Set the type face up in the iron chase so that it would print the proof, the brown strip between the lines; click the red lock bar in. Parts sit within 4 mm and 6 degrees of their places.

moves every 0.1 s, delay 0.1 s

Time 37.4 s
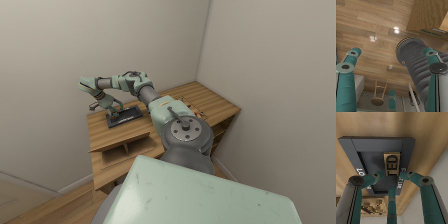C543 R411629389526594520497480598040t500471647i524515647m477513646e465563362 L388583217500600500528500596142t500582647i571459647m429459647e391537148 E426543

R535486499502520508500m499501500
R553490499503530512500
R568493499503539514500
R580494499503546516500
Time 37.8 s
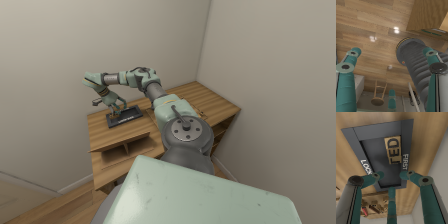C543 R422625388522596517521478595041t500471647i524514647m476514646e483562369 L389583217500600500528500596142t500582647i571459647m429459647e392537148 E426543

R586494499502550516500
R588493498500553516500
R589493498499554515500
R589494498498555514500
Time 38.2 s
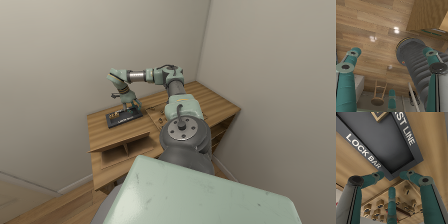C543 R448624388512599510569485570041t500471647i524514647m476514646e515560372 L388583217500600500528500596142t500582647i571459647m429459647e391537148 E426543

R590494498496555512500
R590495498494556511500
R590496498493556511500e584470465
R589497498492556510500e578478460
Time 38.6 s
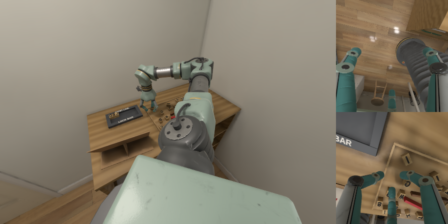C543 R475623388502600502598498520041t500471647i524514647m476514646e544549364 L388583217500600500528500596142t500582647i571459647m429459647e391537148 E426543

R589497497490555509500e574487455
R590499497488555508500e568494452
R590499498487555506500e560500452
R590499498486554505500e551502454
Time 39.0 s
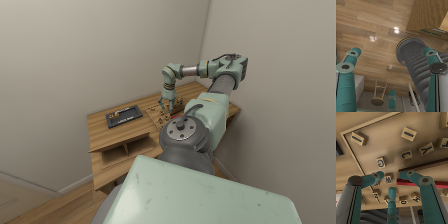C543 R503623387490599494592507460041t500471647i524514647m476514646e566546349 L388583217500600500528500596142t500582647i571459647m429459647e390538148 E426543

R589499498484554504500e543502456
R588500498483552503500e534503462
R585500498482550502500e526505469
R577500498483545501500
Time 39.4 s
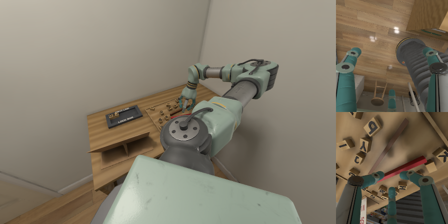C543 R530623387479597486554499416041t500471647i524514647m476514646e578547336 L388583217500600500528500596142t500582647i571459647m429459647e390538148 E426543

R566500498485538500500
R548502498489528500500
R532504499492518499500
R517506499496510499500
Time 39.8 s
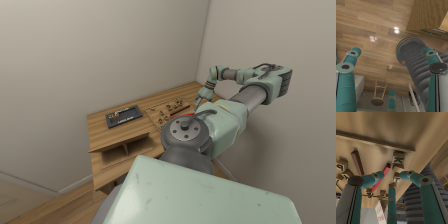C543 R549624386471594480517485403041t500471647i524514647m476514646e581548332 L387583217500600500528500596142t500582647i571459647m429459647e390538148 E426543

R509508499
R503508499
R502508499
R501507499
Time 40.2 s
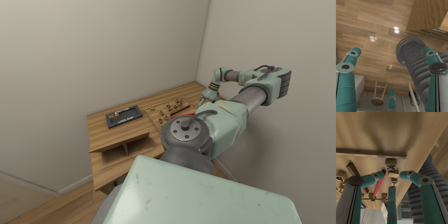C543 R552627386471593479511482402041t500471647i524514647m476514646e581549333 L387583217500600500528500596142t500582647i571459647m429459647e390538148 E426543

R501505499
hold
hold
hold
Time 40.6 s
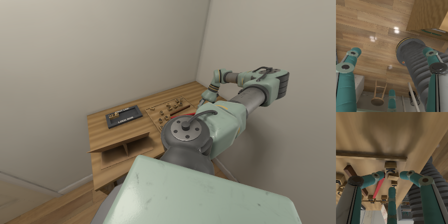C543 R552629386471593480511482402041t500471647i524514647m476514646e581550333 L387583217500600500528500596142t500582647i571459647m429459647e390538148 E426543

hold
R499505500500499501500
R498511500
R498513501
R499511500
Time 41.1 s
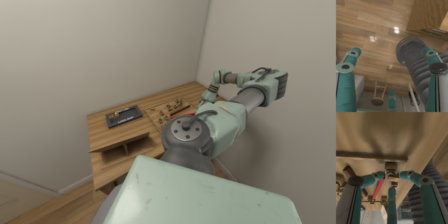C543 R552631387471593479512482402041t500471647i524514647m476514646e580552334 L387583217500600500528500596142t500582647i571459647m429459647e390538148 E426543

hold
hold
R501500499
Rt500504500i496498500m503498500
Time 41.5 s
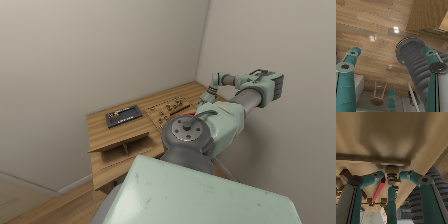C543 R552634387470593479512482402041t500471647i524514647m476514646e580553334 L387583217500600500528500596142t500582647i571459647m429459647e390538148 E426543

Rt500505500i496497500m504498500
Rt500505500i496497500m504498500
Rt500501500i500499500m504498500
Rt500502499i497498499m501499499
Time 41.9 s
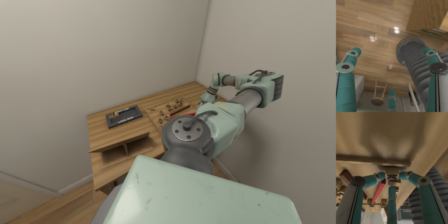C543 R552634387470593479512482402033t500475647i522513647m479512646e580553334 L387583217500600500528500596142t500582647i571459647m429459647e390538148 E426543

Rt500503499i496497498m502499499
R501498498t500504499i495497498m502499499
R501492498
R501484499i497496499
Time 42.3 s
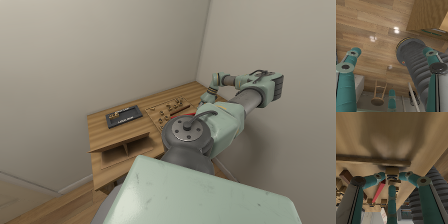C543 R552634387470593479512482402030t500476647i520513646m482511646e580553334 L387583217500600500528500596142t500582647i571459647m429459647e390538148 E426543

R500478499e501490498
R500476499e501490498
R500481498
hold
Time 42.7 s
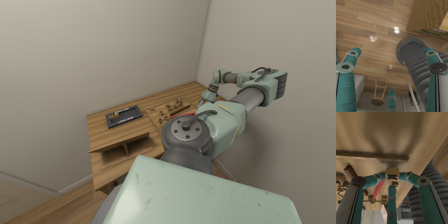C543 R552628387471593479512482402030t500476647i520513647m482511645e581550333 L387583217500600500528500596142t500582647i571459647m429459647e390538148 E426543

hold
hold
hold
R491497499
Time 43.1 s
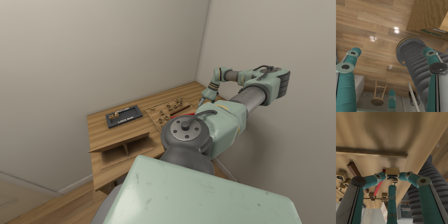C543 R552626387470593479512482402030t500476647i520513647m482511645e581549333 L387583217500600500528500596142t500582647i571459647m429459647e390538148 E426543

R480496499
R461495500
R445495500500501500500
R430495500e487506517
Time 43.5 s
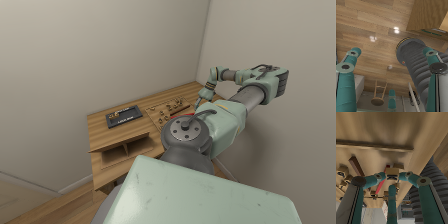C543 R542625387471593479512482402030t500476647i520513647m482511645e579549335 L387583217500600500528500596142t500582647i571459647m429459647e390538148 E426543

R420495499501502500500e482509523
R414495500e476512529
R411495499501502501500
R410495499
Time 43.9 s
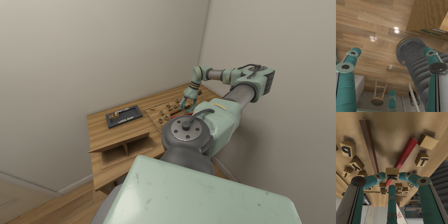C543 R516625388470594480510483402030t500476647i520513647m482511645e573552343 L388583217500600500528500596142t500582647i571459647m429459647e390538148 E426543

R411496499500502501500
R410497499e453510539
R410498499500502500500e447511539
R410498499e441510538
